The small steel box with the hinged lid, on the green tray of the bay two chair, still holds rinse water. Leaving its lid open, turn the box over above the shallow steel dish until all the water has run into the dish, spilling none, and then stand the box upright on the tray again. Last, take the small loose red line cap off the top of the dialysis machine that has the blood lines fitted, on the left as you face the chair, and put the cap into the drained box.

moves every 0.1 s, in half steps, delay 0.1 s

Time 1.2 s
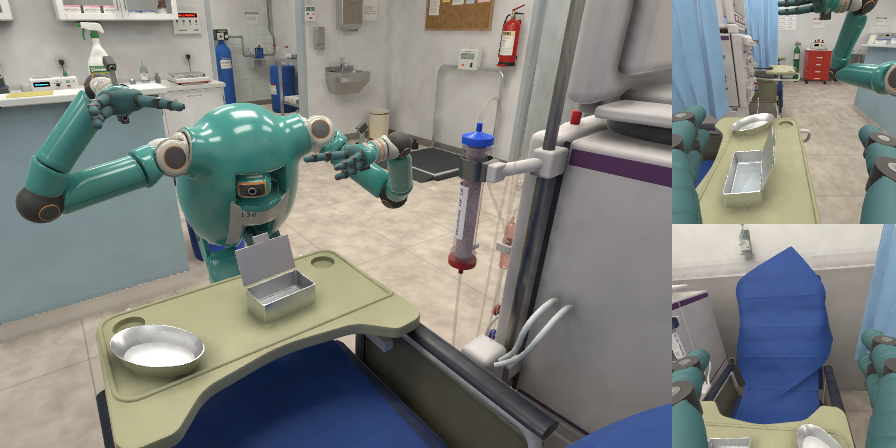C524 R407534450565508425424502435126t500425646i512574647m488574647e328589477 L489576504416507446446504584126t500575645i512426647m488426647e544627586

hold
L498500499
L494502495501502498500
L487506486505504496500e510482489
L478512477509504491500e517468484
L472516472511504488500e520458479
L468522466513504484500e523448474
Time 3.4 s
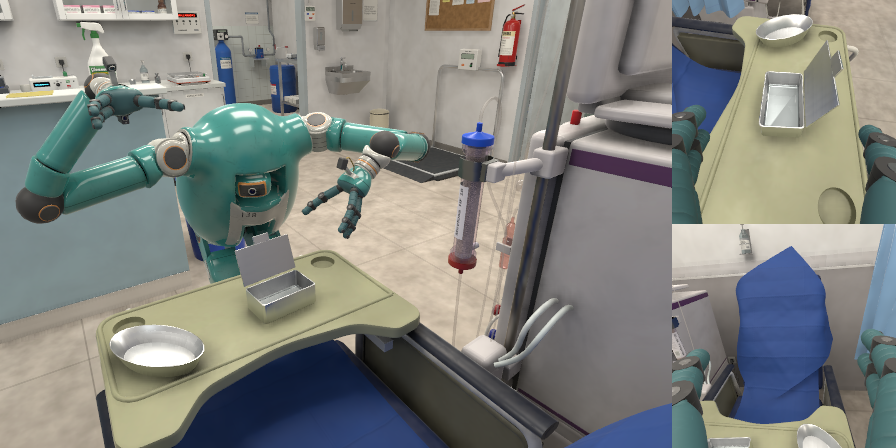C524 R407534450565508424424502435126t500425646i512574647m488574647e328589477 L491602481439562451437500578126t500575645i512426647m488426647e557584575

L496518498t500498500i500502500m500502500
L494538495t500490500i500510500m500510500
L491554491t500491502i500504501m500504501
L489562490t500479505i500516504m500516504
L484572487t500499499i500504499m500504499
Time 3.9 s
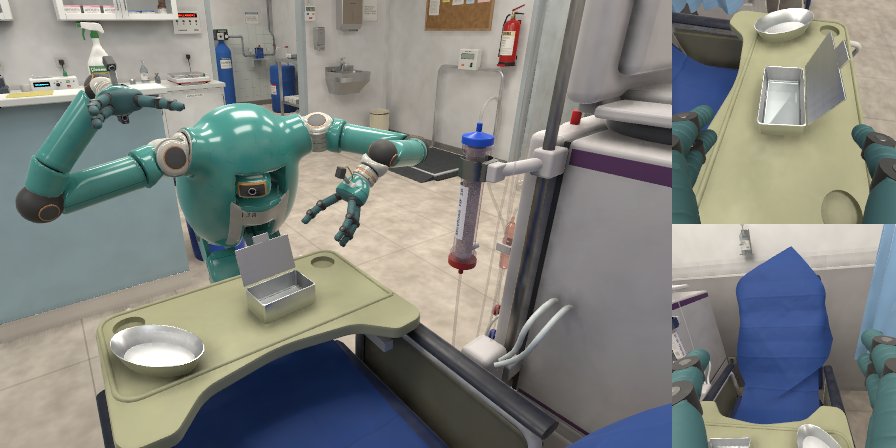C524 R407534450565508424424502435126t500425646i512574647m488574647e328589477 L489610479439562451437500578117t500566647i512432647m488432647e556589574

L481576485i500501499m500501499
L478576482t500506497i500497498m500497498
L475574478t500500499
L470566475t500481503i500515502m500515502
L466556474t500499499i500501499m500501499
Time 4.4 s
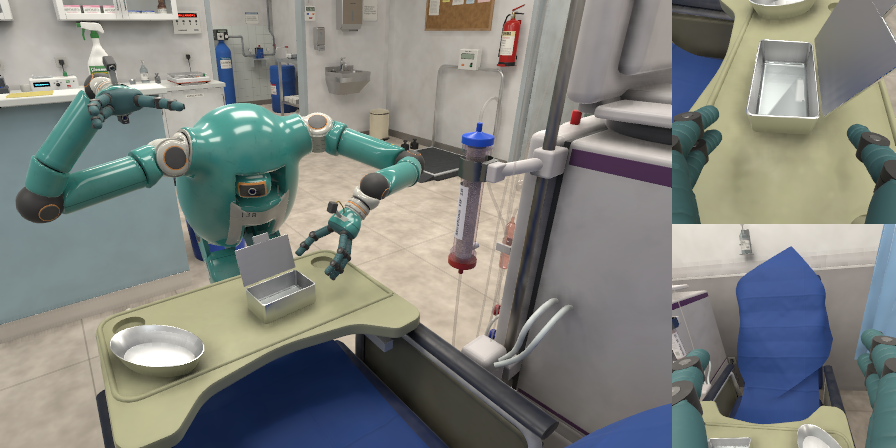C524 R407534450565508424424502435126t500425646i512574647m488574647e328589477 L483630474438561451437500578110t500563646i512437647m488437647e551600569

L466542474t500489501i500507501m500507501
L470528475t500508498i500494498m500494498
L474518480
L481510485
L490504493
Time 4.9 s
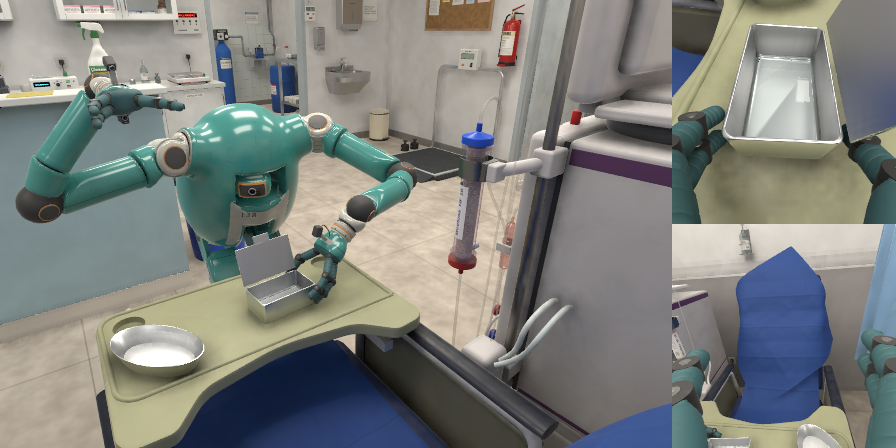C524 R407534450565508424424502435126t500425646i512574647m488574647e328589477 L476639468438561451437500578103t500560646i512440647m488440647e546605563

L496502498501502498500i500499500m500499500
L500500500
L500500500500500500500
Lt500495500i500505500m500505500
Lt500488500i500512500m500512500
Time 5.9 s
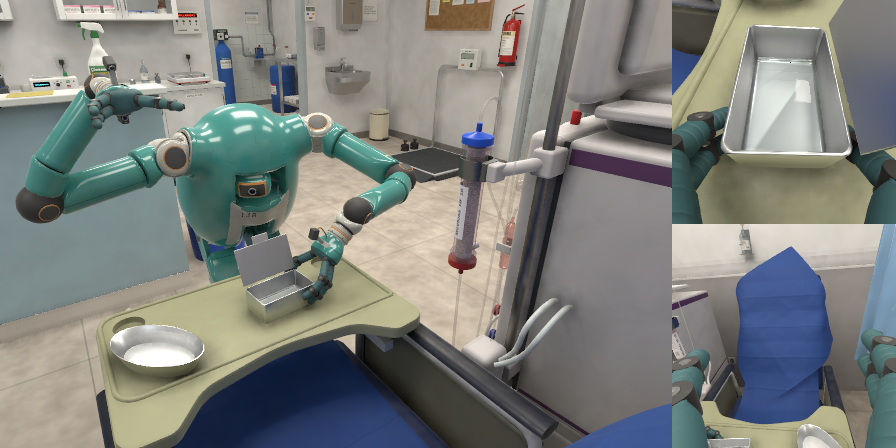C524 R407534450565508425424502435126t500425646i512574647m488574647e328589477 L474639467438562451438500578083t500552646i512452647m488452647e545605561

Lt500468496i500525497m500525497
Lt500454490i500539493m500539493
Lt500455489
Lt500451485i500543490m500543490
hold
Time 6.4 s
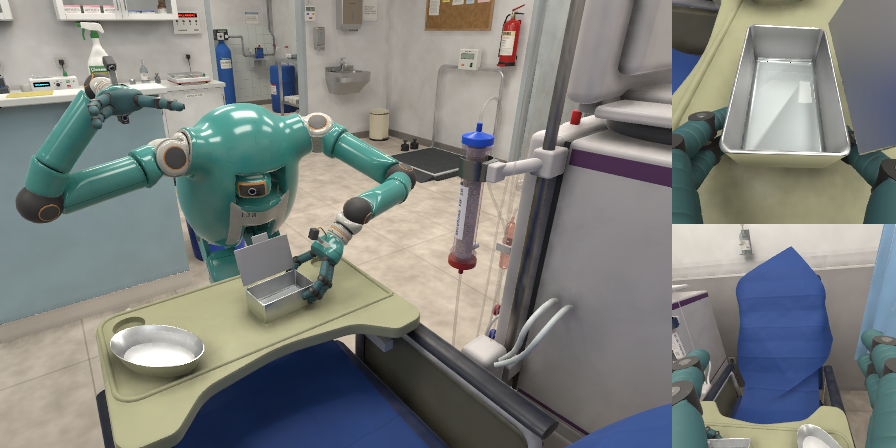C524 R407534450565508425424502435126t500425646i512574647m488574647e328589477 L474639467438562451438500578079t500549646i512453646m488453646e545605561

Lt500452486
L500496500
L498486499
L491472495e502478492
L476460490
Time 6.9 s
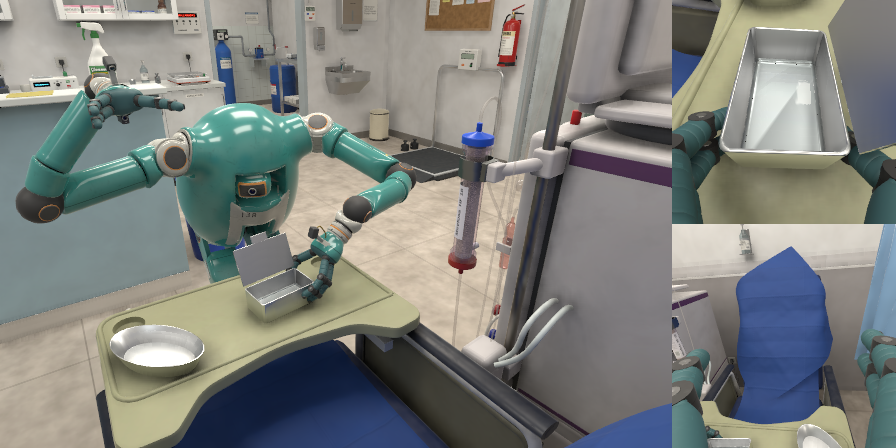C524 R407534450565508424424502435126t500425646i512574647m488574647e328589477 L473637467439562451438500578079t500549645i512453647m488453646e546603560

L460456486499496502500
L440460480503488504500
L425462475505482507500
L417470473507474508500
L415476472507470508500
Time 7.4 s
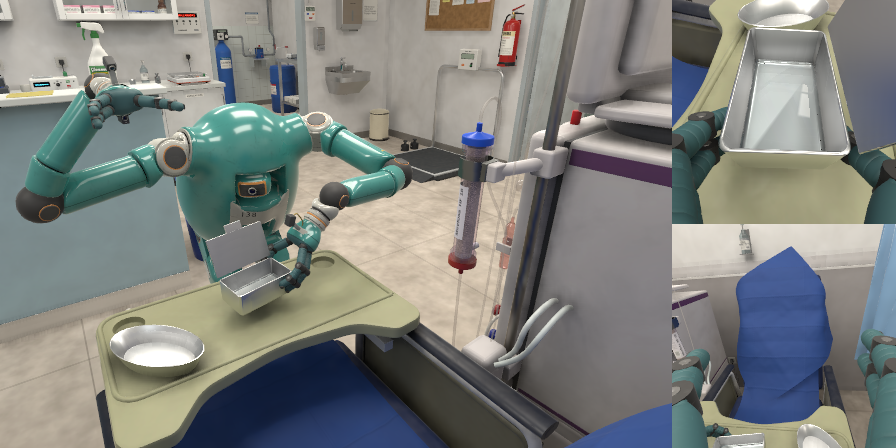C524 R407534450565508424424502435126t500425646i512574647m488574647e328589477 L459628462442562447430495572079t500549645i512453646m488453646e541598552

L417482473508468511500
L421486475508466511500
L424490477509466509500
L423490476508468511500
L423492476508468511500
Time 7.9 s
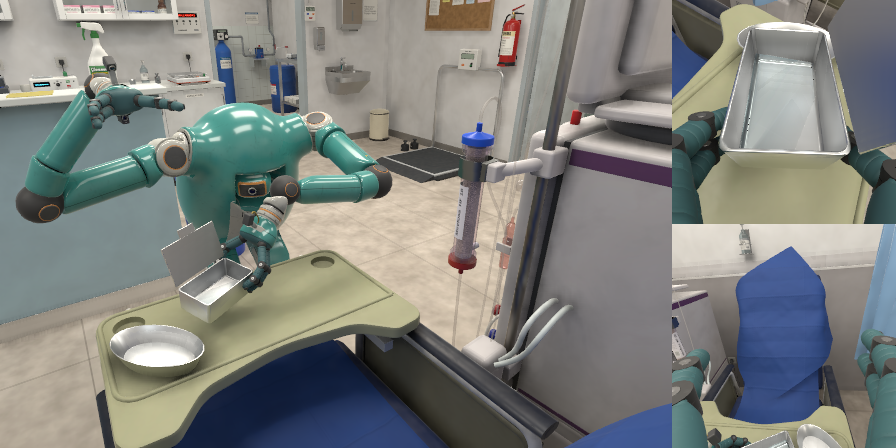C524 R407534450565508424424502435126t500425646i512574647m488574647e328589477 L435624454456563436412483544079t500549645i512453646m488453646e520599535

L423494476509468509500
L419496474509468509500
L418498476507470508500
L426498477505474507500
L436500480503480506500
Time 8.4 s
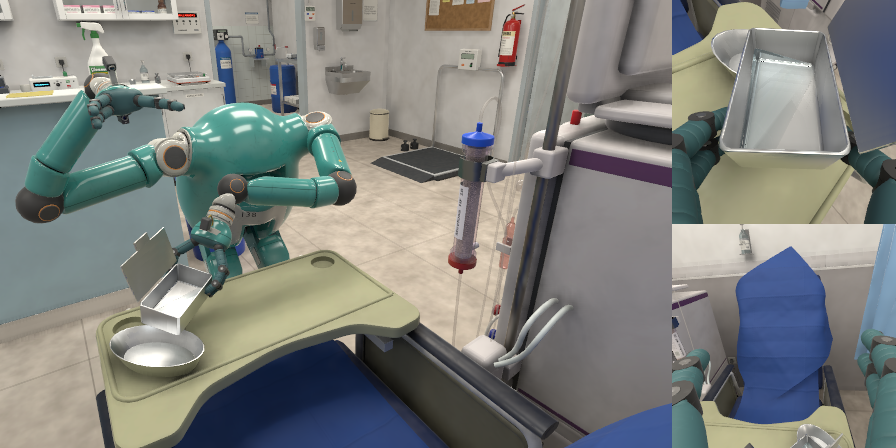C524 R407534450565508424424502435126t500425646i512574647m488574647e328589477 L414624446470566431405473516079t500549645i512453647m488453646e494599525

L449500485502488505500
L463500490501494503500
L480498494
hold
hold
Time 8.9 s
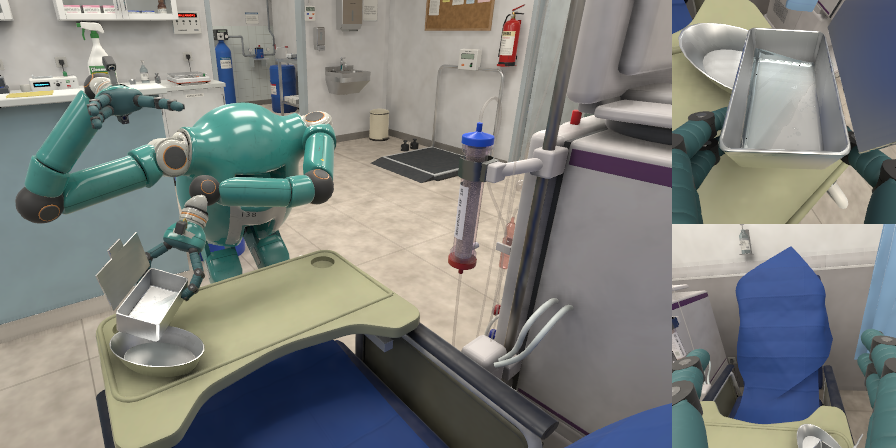C524 R407534450565508424424502435126t500425646i512574647m488574647e328589477 L406624444472566431405471509079t500549645i512453646m488453646e484597523

L502500501
hold
hold
L503492499503498511500
L503488499509498522500
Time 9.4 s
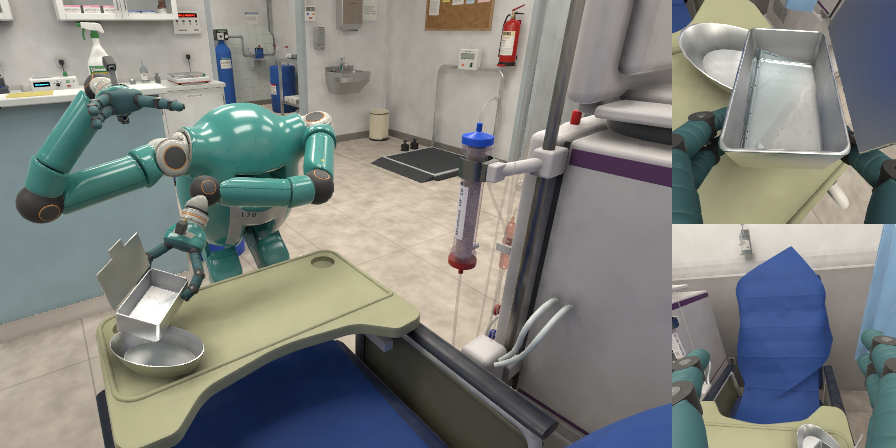C524 R407534450565508425424502435126t500425646i512574647m488574647e328589477 L406623444471567431406468509079t500549645i512453646m488453646e484598524

L505486498510500528500
L505488498510502528500
L506490497511500526500
L505492498509500525500
L505492498507500522500
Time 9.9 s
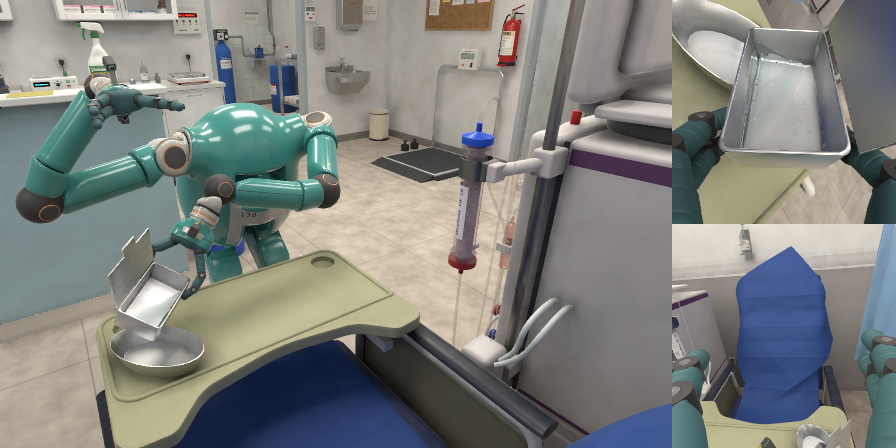C524 R407534450565508425424502435126t500425646i512574647m488574647e328589477 L407621443454564439417445504079t500549645i512453646m488453646e489602525

L505494498506500519500
L506494497507500517500
L506496497507500517500
L505494498507500517500
L505496498507500517500
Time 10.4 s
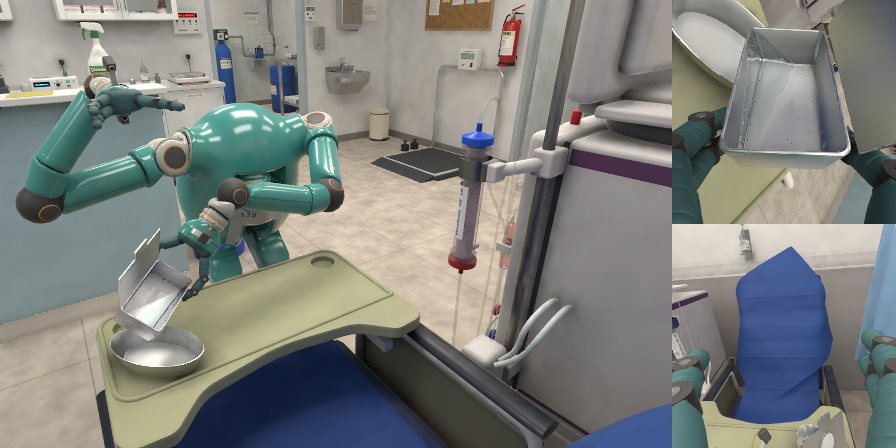C524 R407534450565508425424502435126t500425646i512574647m488574647e328589477 L408619442444560443427432499079t500549645i512453646m488453646e491605526

L506498497507500517500
L508498497507500517500
L507496499507500517500
L505498498507500517500
L506498497506500519500
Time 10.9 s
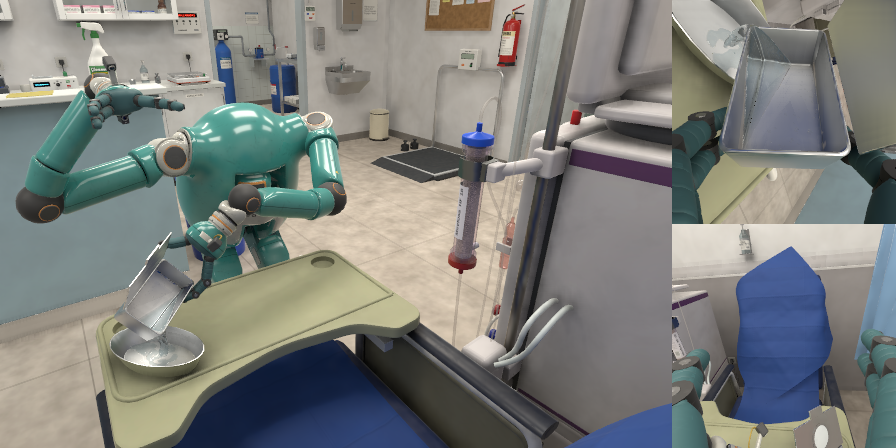C524 R407534450565508425424502435126t500425646i512574647m488574647e328589477 L410619442435555448439421493079t500549645i512453646m488453646e492608528

L506498497504500518500
L505500498507500517500
L505498498507500517500
L505500498507500517500
L508500497508500520500
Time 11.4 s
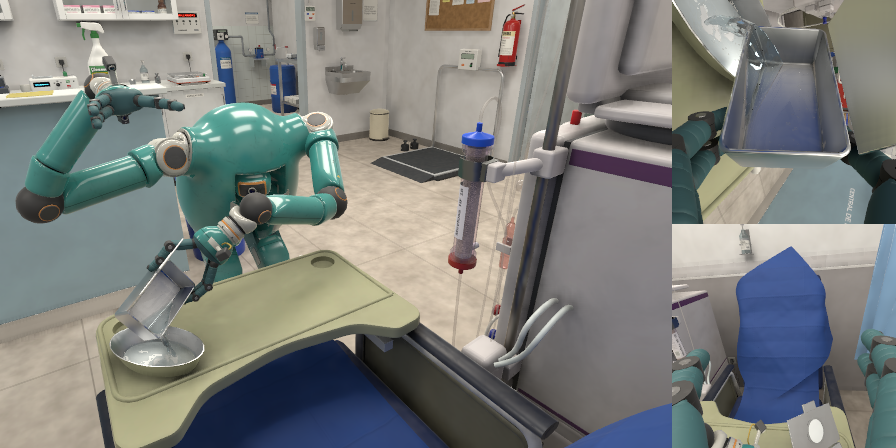C524 R407534450565508425424502435126t500425646i512574647m488574647e328589477 L412619441426547451453413488079t500549645i512453646m488453646e493612530

L508500497509500522500
L509500496510500523500
L512502495511500526500
L514502494511500531500
L519504494513500531500
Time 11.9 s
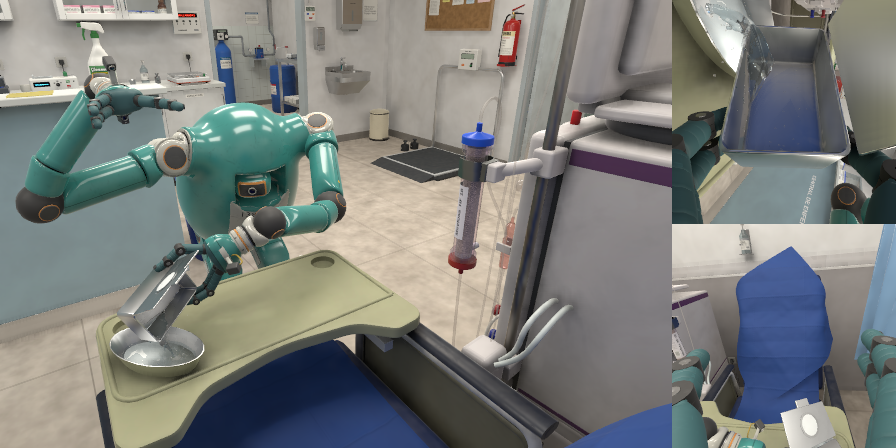C524 R407534450565508424424502435126t500425646i512574647m488574647e328589477 L414619440418535455472406479079t500549645i512453646m488453646e492616531

L520504492514500534500
L520502492514500534500
L521500490515500532500
L521500490515500532500
L520500492514500534500
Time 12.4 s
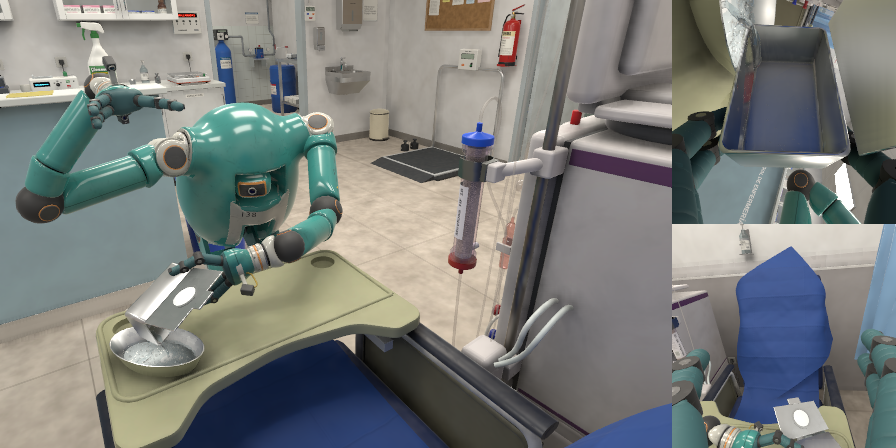C524 R407534450565508424424502435126t500425646i512574647m488574647e328589477 L420619437410514458501406466079t500549645i512453646m488453646e489620534

L520502492514500534500
L521502490513500531500
L518504491512500529500
L513502493510500523500
L506500497506500514500
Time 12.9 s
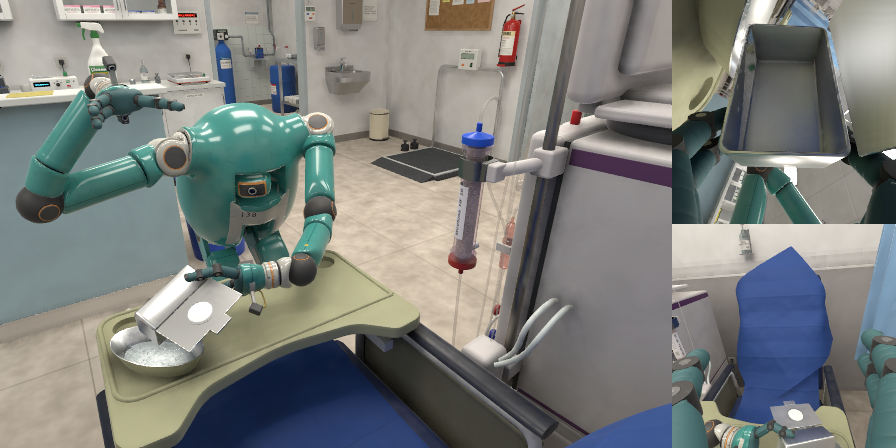C524 R407534450565508424424502435126t500425646i512574647m488574647e328589477 L426620435409491459529417453079t500549645i512453646m488453646e484619533

hold
hold
hold
L494496503495500488500
L488492505490500479500
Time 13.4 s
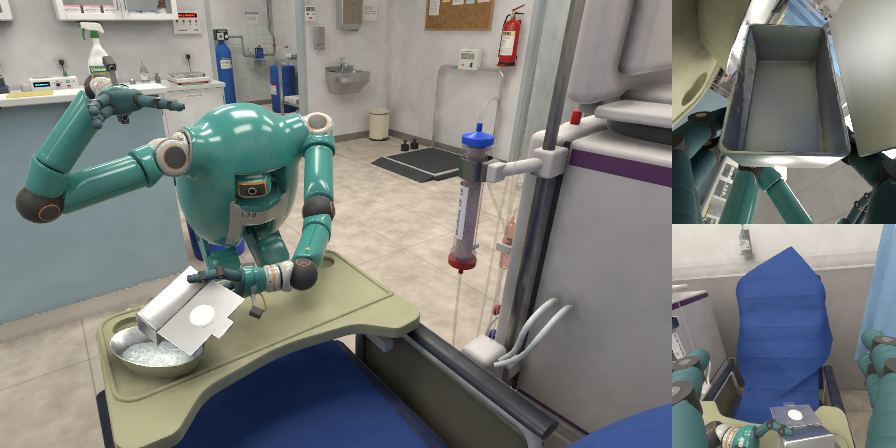C524 R407534450565508424424502435126t500425646i512574647m488574647e328589477 L426620434409491459530417453079t500549645i512453646m488453646e484619533

L485488508487500473500
L479488510484500469500e510504503
L479488510483500467500e511500501
L479488510483500467500e515496497
L478488511483500467500e519492494
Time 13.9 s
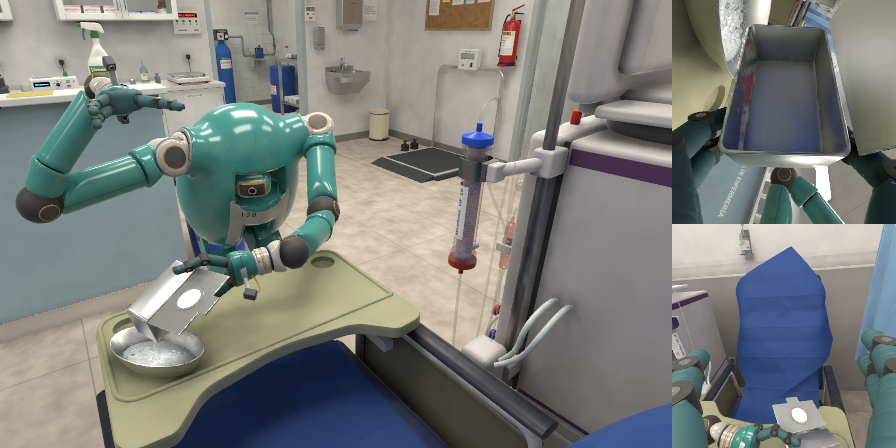C524 R407534450565508425424502435126t500425646i512574647m488574647e328589477 L421617437410511459505407464079t500549645i512453646m488453646e487620534

L479488510483500467500e517486493
L481488510481502468500e514482491
L484486510480506469500e510480489
L493486510478510473500
L503488511474512475500
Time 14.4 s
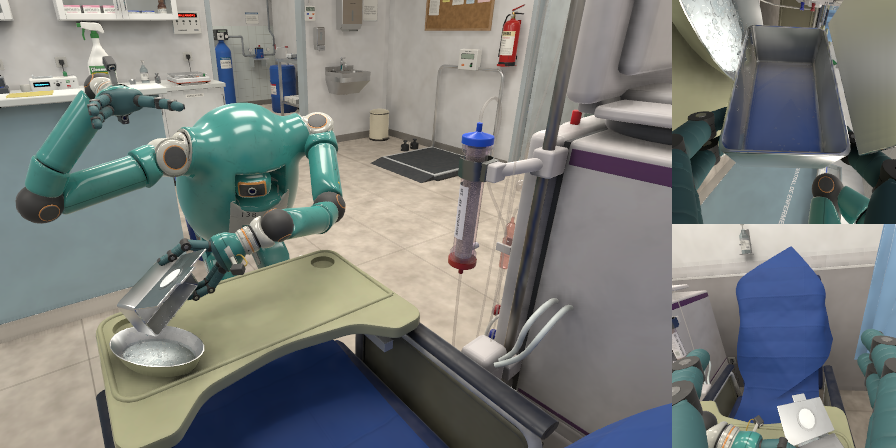C524 R407535450565508425424502435126t500425646i512574647m488574647e328589477 L415615440415531458476405480079t500549645i512453646m488453646e491616532

L513492514474514477500
L521492516474516477500
L528494519474516477500
L536498521474514477500
L544502523474514477500
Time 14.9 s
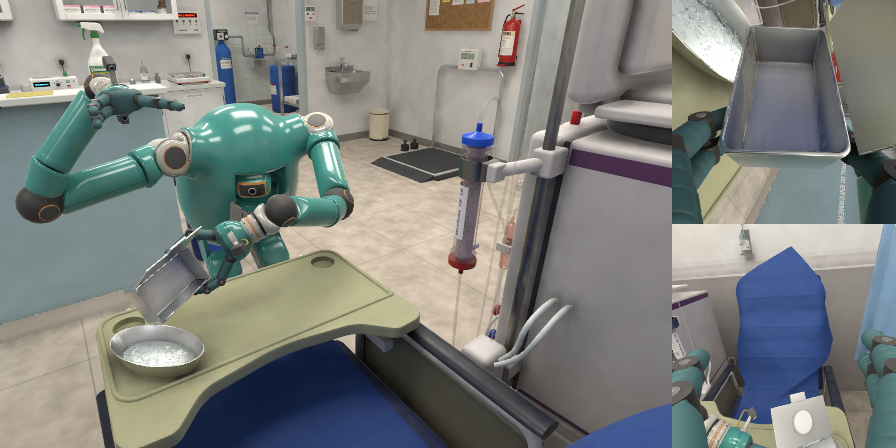C524 R407534450565508425424502435126t500425646i512574647m488574647e328589477 L422613445418541460452413511079t500549645i512453646m488453646e500613532

L549504523476516476500
L554506526476516476500
L556508527474516477500
L560510527474514477500
L563512526474514477500
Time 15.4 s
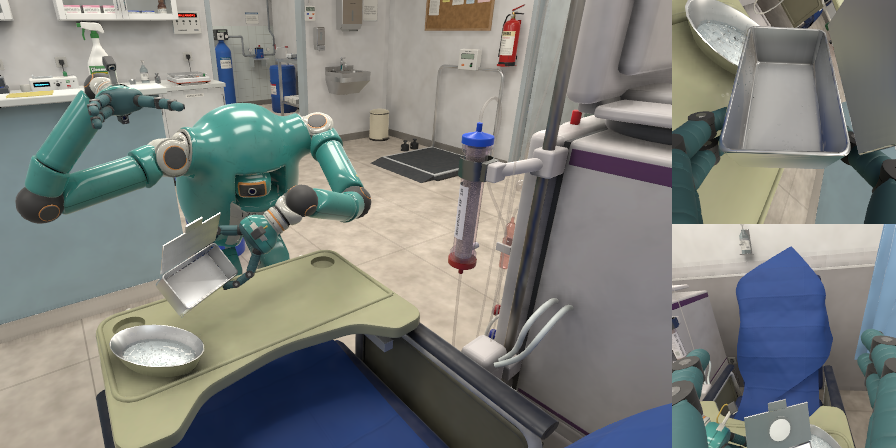C524 R407534450565508425424502435126t500425646i512574647m488574647e328589477 L436616452423550460437432537079t500549645i512453646m488453646e513614537

L565514527474516477500
L564518529475516478500
L565520527475514478500e541512535
L565520527474514477500
L563522526474516475500
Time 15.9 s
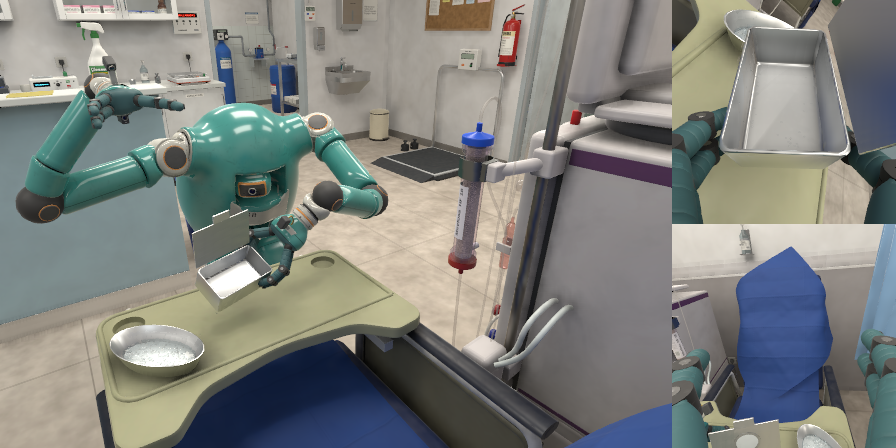C524 R407534450565508425424502435126t500425646i512574647m488574647e328589477 L454621459429556457431459560079t500549645i512453646m488453646e525616546

L560524524476516476500
L556526522475514478500
L552528522474514477500
L548532520475514478500
L543538518477514479500
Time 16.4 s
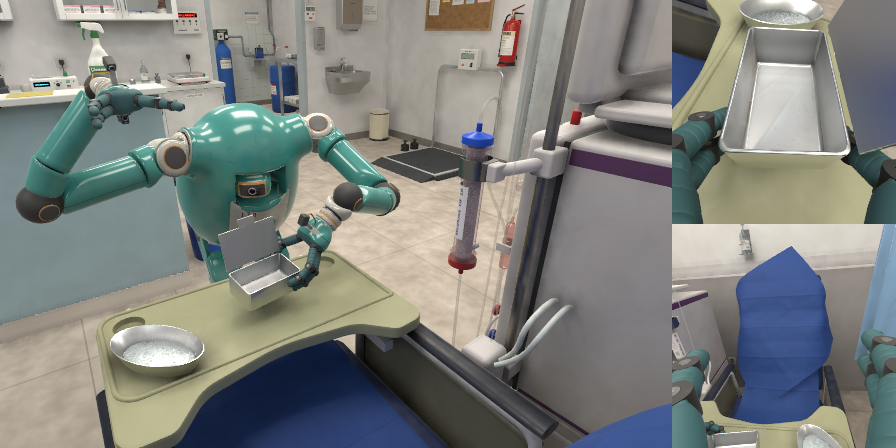C524 R407534450565508425424502435126t500425646i512574647m488574647e328589477 L469629465436561452435491575079t500549645i512453646m488453646e535618557

L532542512484510487500
L522542509
L513534505500500500500
L504524502
L500512500
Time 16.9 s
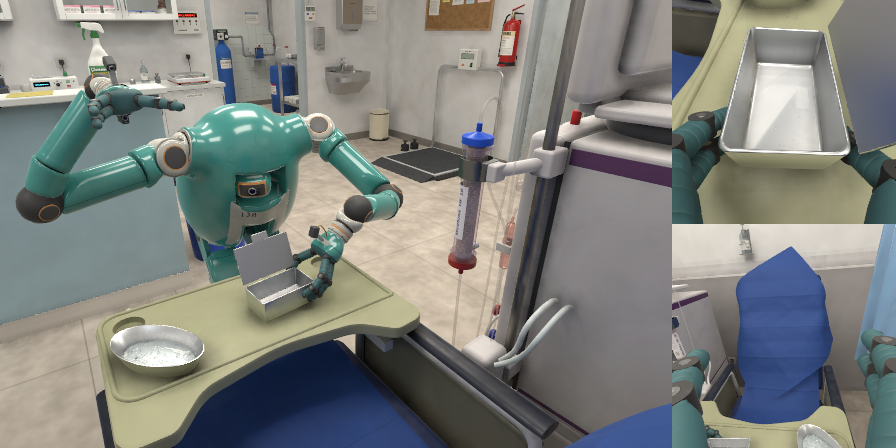C524 R407534450565508425424502435126t500425646i512574647m488574647e328589477 L474639467438561451438500578079t500549645i512453646m488453646e536622563

hold
L500502500
hold
Lt500460492i500535494m500535494
Lt500484499i500514499m500514499
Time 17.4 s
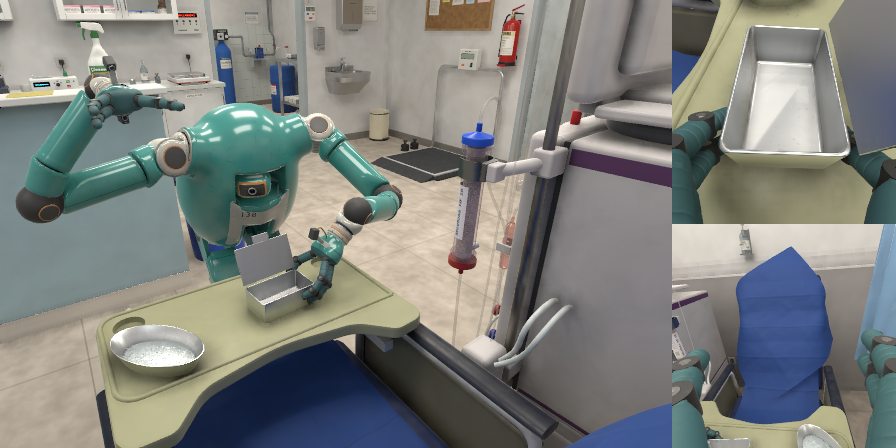C524 R407534450565508424424502435126t500425646i512574647m488574647e328589477 L474639467438561451438500578079t500549645i512453646m488453646e536622563

Lt500501500i500499500m500499500
Lt500502500i500498500m500498500
Lt500502500i500497500m500497500
Lt500503500i500496500m500496500
Lt500510500i500490500m500489500
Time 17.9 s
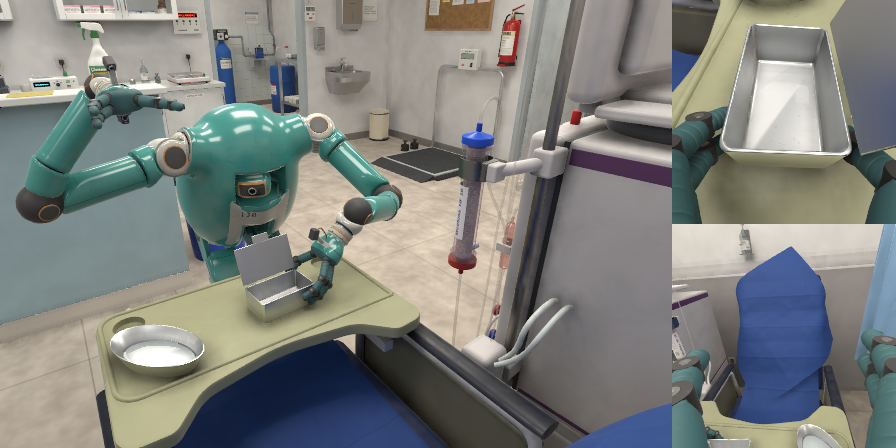C524 R407534450565508424424502435126t500425646i512574647m488574647e328589477 L474639467438561451438500578087t500553645i512449646m488449646e536622563

Lt500511500i500490500
Lt500507500
hold
hold
hold
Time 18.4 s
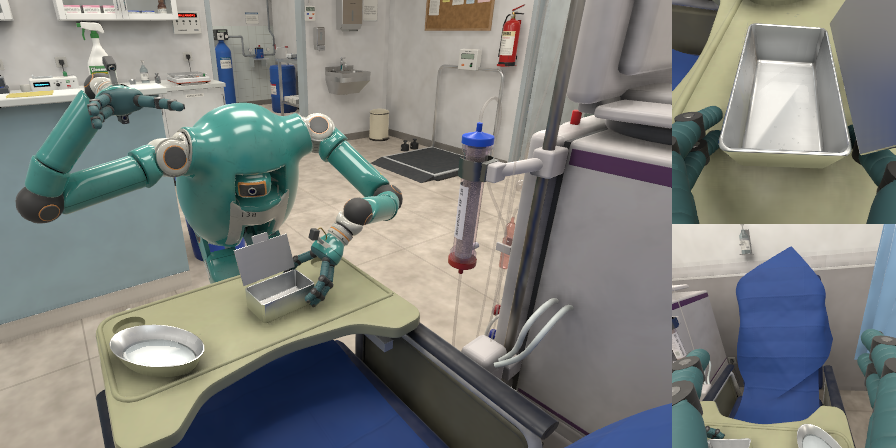C524 R407534450565508424424502435126t500425646i512574647m488574647e328589477 L474639467438561451438500578105t500562645i512440647m488440647e536622563

hold
hold
L502500501
L510494507
L519488515
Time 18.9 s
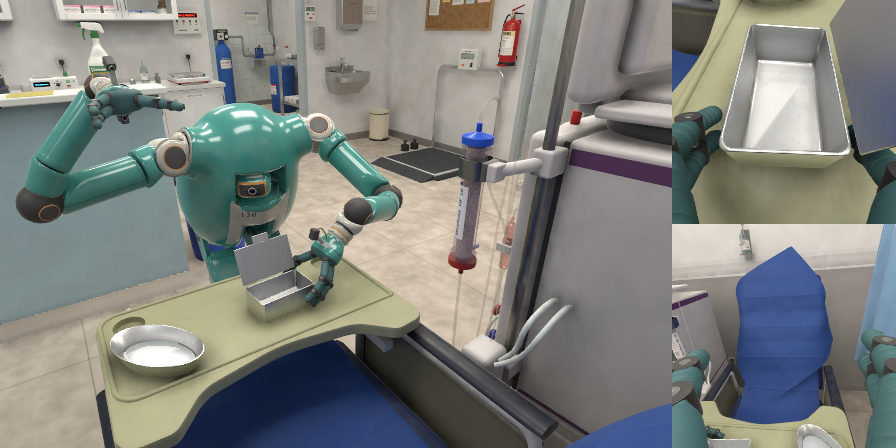C524 R407534450565508425424502435126t500425646i512574647m488574647e328589477 L475639468438561451438500578106t500562645i512440647m488440647e537622564

L530478525
L537468528
L539454529
L538440531
L532436526
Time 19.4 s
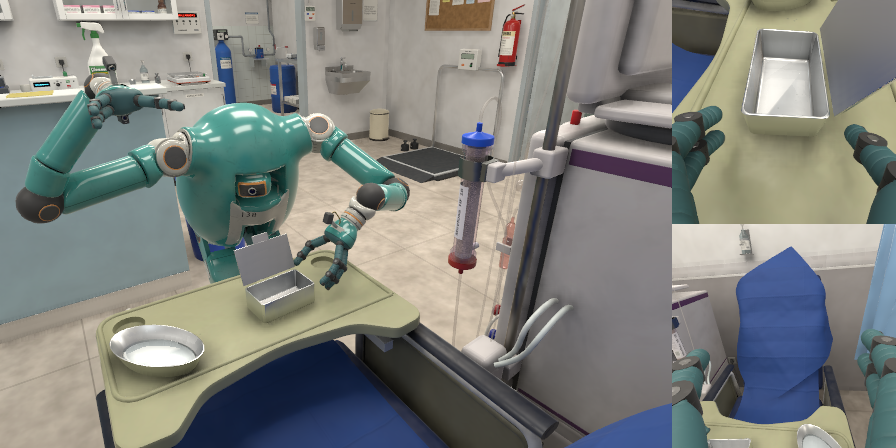C524 R407534450565508425424502435126t500425646i512574647m488574647e328589477 L485628475438561451438500578106t500562645i512440647m488440647e544617570

L522440518
L515448510
L510460507
L505476503
hold
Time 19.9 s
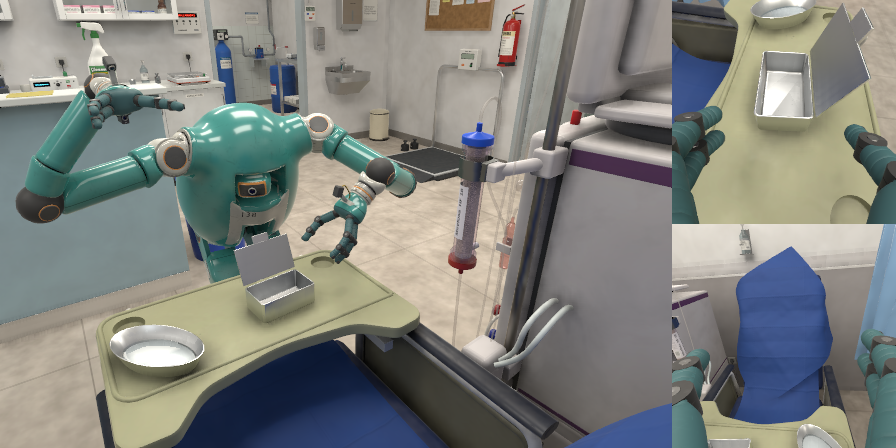C524 R407534450565508425424502435126t500425646i512574647m488574647e328589477 L488617479438561451438500578106t500562645i512440647m488440647e548611571

hold
hold
L521484504496492498500t500494500i500504500m500504500e505498512
L547466509495484497500t500486500i500512500m500512500
L568450513494478499500i500512500m500512500
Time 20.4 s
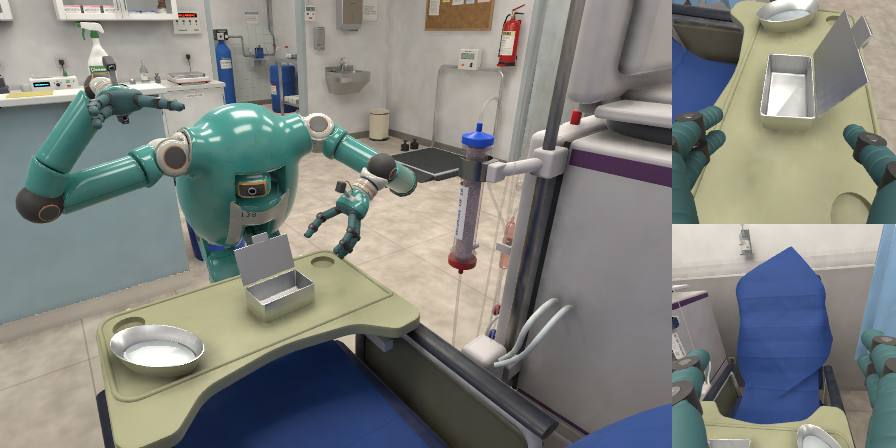C524 R407534450565508425424502435126t500425646i512574647m488574647e328589477 L492614479441561448435501576101t500559645i512442647m488442647e548611572

L577442513492474498500i500512500m500512500
L583436514492472498500t500496500i500512500m500512500
L585436515492472498500t500497500i500512500m500512500
L587436516491472495500t500495500i500512500m500512500
L585436515491472495500t500492500i500512500m500512500
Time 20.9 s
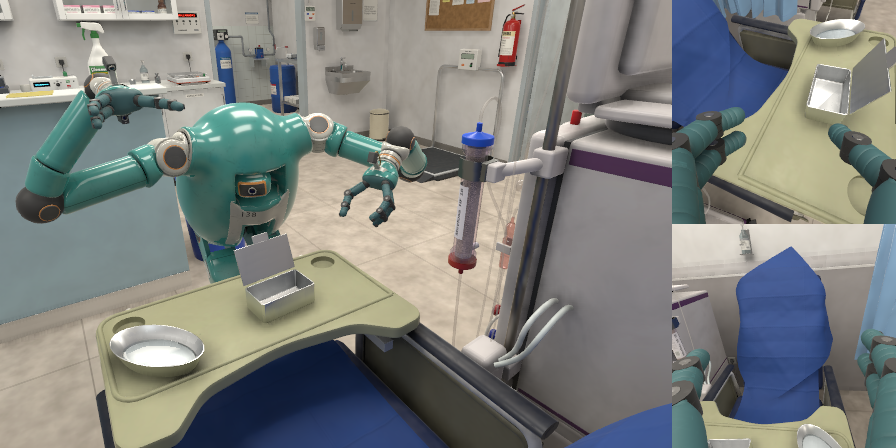C524 R407534450565508425424502435126t500425646i512574647m488574647e328590477 L516596483459557429417509555067t500546645i512462647m488462647e557601586

L583436514490470497500t500491500i500512500m500512500
L586436513490470497500t500489500i500505500m500505500
L586436513490470497500t500488500i500505500m500505500
L583436514490470497500t500495500i500501500m500501500
L583436514490468497500t500490498i500511498m500511498
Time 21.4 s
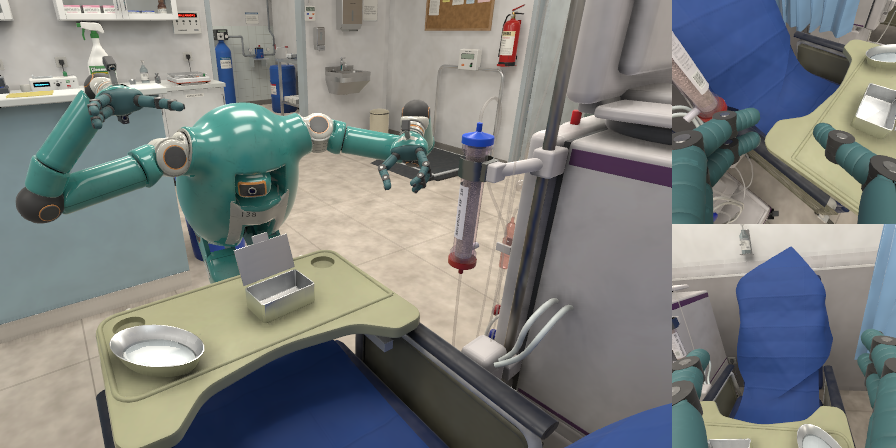C524 R407534450565508425424502435126t500425646i512574647m488574647e328589477 L540578486483551416405515529042t500532645i512473647m488473647e560591595

L583436514490468497500t500497500i500501500m500501500
L583438514491468495500t500489498i500507498m500507498
L586438513491466495500t500499501i500497501m500497501e503474511
L584436512490466497500i500497501e503472504
L584438512490466497500m500496501e502472501
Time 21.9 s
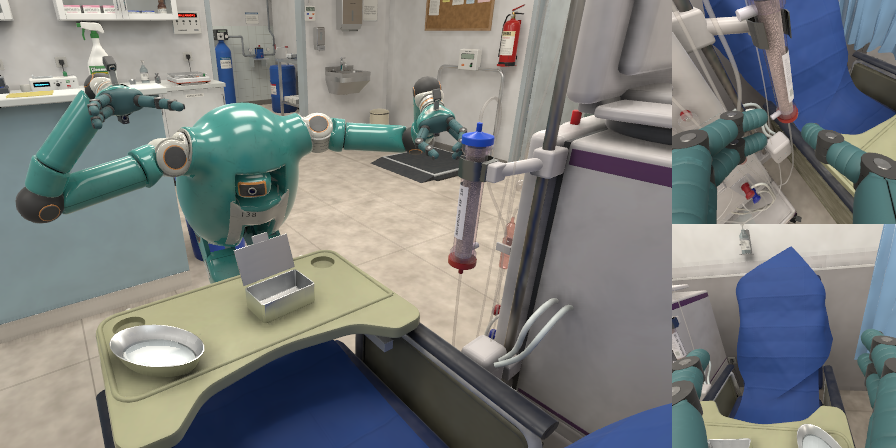C524 R407534450565508424424502435126t500425646i512574647m488574647e328589477 L561562489508544411402519500031t500525645i512477646m488477646e561584599

L581438513488464496500e501474498
L579440512488462496500t500501500
L575444512489462494500
L571446510489464494500
L568448508488464496500
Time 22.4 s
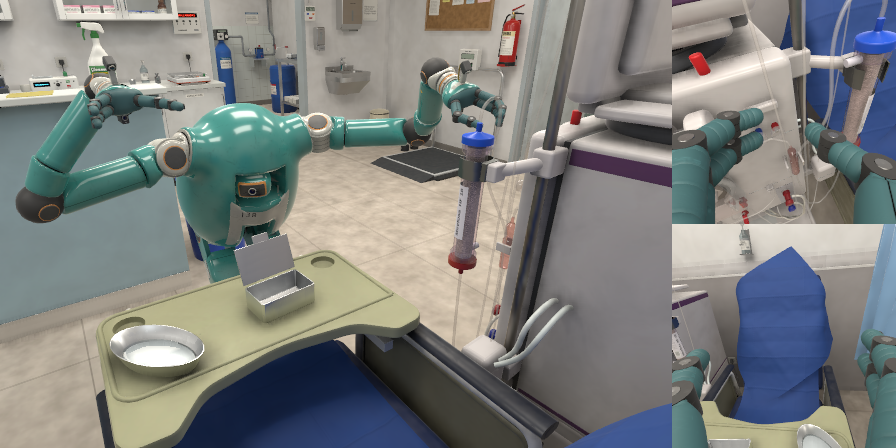C524 R407534450565508424424502435126t500425646i512574647m488574647e328589477 L585544493542533416409521463036t500527645i512474647m488474647e561575597

L563452508490464497500
L554458508490466497500
L543466504491472495500
L524482501495484497500
hold
